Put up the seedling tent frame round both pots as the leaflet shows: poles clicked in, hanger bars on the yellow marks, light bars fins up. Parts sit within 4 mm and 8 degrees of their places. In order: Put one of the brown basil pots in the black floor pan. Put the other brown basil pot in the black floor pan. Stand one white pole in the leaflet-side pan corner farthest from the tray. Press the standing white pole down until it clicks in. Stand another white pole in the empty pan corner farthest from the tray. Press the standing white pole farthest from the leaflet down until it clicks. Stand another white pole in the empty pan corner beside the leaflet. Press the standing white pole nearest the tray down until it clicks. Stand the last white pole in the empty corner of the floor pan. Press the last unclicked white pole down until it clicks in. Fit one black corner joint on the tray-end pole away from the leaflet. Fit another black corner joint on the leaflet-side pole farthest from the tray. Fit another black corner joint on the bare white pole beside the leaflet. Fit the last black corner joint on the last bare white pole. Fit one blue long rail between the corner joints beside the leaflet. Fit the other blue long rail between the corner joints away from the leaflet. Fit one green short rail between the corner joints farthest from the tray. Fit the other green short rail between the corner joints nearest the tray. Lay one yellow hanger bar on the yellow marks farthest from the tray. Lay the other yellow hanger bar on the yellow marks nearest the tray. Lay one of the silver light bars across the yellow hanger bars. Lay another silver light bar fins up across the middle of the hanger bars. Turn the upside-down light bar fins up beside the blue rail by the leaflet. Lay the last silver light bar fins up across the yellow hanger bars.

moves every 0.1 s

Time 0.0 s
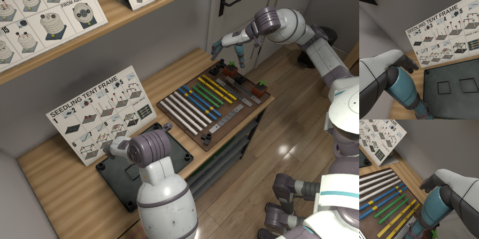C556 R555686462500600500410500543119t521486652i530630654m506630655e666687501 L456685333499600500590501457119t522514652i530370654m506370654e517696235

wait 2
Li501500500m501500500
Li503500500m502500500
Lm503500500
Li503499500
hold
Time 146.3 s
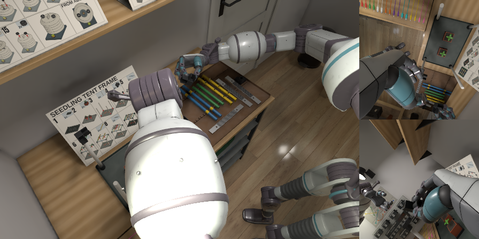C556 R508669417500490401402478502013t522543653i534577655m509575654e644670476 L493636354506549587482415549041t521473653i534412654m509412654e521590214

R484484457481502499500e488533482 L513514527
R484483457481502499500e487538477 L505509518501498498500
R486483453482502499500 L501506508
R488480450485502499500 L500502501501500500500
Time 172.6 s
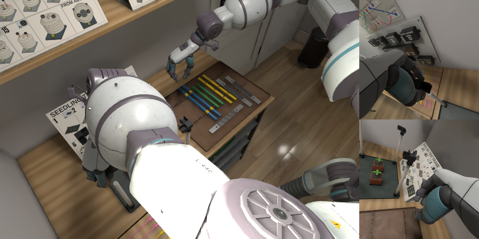C556 R499688438497600493403496477020t521538653i533578655m509578655e630615490 L447656313497600501510500600021t521463652i534421654m508422654e517568254

R523538506508484492500 L500534498e492518510
R523539506508484492500 L500521499499498500500t504466487i496518494
R523542506507483492500 L501510500
R522544505506483493500 L501503500500500500500
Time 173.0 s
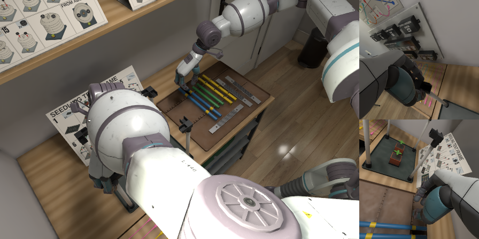C556 R509705441509599505411510456020t521538653i533578655m509578655e630620490 L447666312499600499505501600021t521463652i533421654m508422654e514573257

R521548505505483494500 L500500500
R520550505504484494500
R516549504503487495500
R511544503502491497500
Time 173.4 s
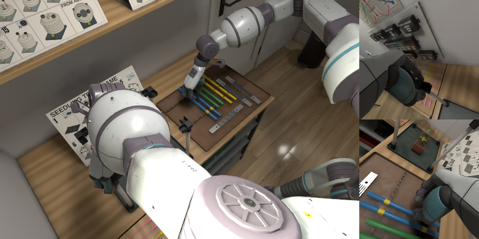C556 R518726444515598514424520438020t521538653i533578655m509578655e628629489 L447666312499600499505501600021t521463652i533421654m508422654e514573257

R505533501501495498500
R502522500
R500511500
hold
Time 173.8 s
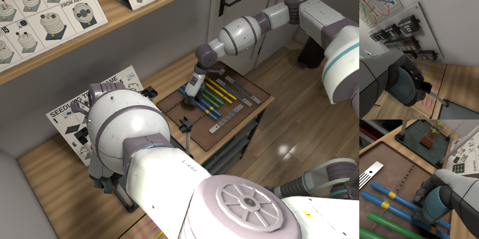C556 R519736444516598515428522435020t521538653i533578655m509578655e627636488 L447666312499600499505501600021t521463652i533421654m508422654e514573257

hold
hold
L500502501
L500504501500501499500
L500505500
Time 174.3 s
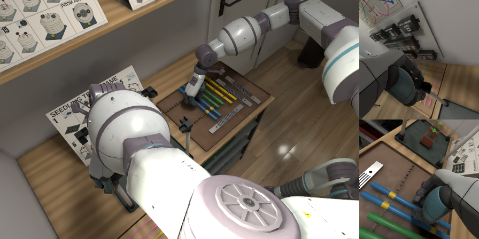C556 R519736444516598515427522435020t521538653i533578655m509578655e627636488 L447667312500600499505501600021t521463652i533421654m508422654e514574257

L500504500
L500505500
L500506500
L500506500
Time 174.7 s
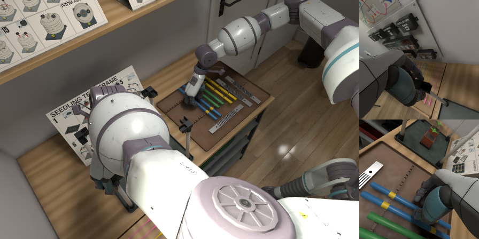C556 R519736444516598515427522435020t521538653i533578655m509578655e627636488 L447669312500600499506501600021t521463652i533421654m508422654e514575257

L500505500
L500506500
L500506500
L500505500
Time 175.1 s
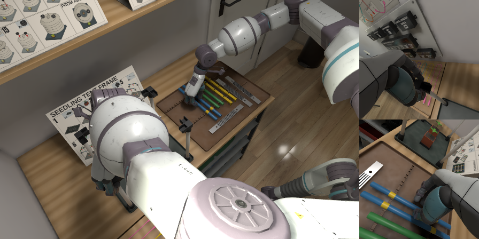C556 R519736444516598515427522435020t521538653i533578655m509578655e627636488 L447672312500600499506501600021t521463652i533421654m508422654e513577257

L501505500
L501505500
L500506500
L500506500
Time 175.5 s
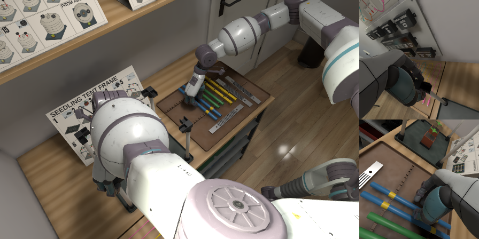C556 R519736444516598515427522435020t521538653i533578655m509578655e627636488 L447674312500600499506501600021t521463652i533421654m508422654e513578257

L500506500
hold
hold
hold
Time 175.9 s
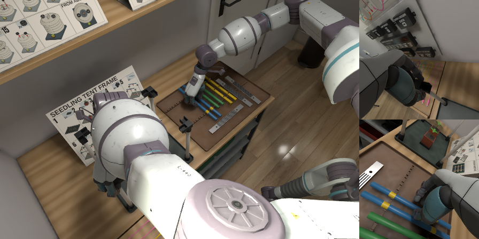C556 R519736444516598515427522435020t521538653i533578655m509578655e627636488 L447675312500600499506501600021t521463652i533421654m508422654e513579257

hold
L499500500
hold
hold
hold
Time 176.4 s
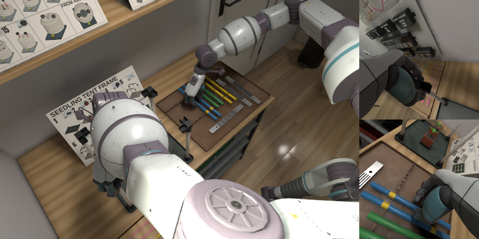C556 R519736444516598515427522435020t521538653i533578655m509578655e627636488 L447675312500600499506501600021t521463652i533421654m508422654e512579257

R500503500 L501502500t502477492i499512496m500511495
R500507500 Lt500494499i500503499m500503499
R500514500 Lt500501500i500499500m500499500
R500517500499500500500 L500502500
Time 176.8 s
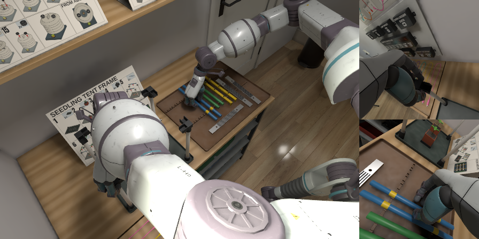C556 R519740444516598515427522435020t521538653i533578655m509578655e626638487 L447675312500600499506501600024t521465653i534420654m507420654e513579257

R500516500 Lt500500499i499499500m500499500
R500510500t500503500i500497500m500498500 Lt500501500i499499500m500499500
R500506500t500505500i500494500m500495500 L500497500t500503500i499496500m500496500
Rt500499500i500494500m500495500 L500491500t500506500i500494500m501494500
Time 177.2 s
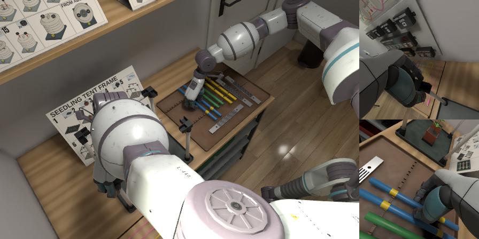C556 R519744444516598514427521435014t522540654i533574655m509575655e626641487 L447674312500600499506501600029t521467653i533417655m507418654e513579257

Rt500499500i500494500m500495500 L500482500t500506501i500494500m501493500
R501502501t500502500i500498500m500499500 L500477500t500503501i501498500m501497500
Rt501516496i499493497m500494497 L499479500t500500501i501501500
Rt503530489i498487494m499488494 L499485501m501501500
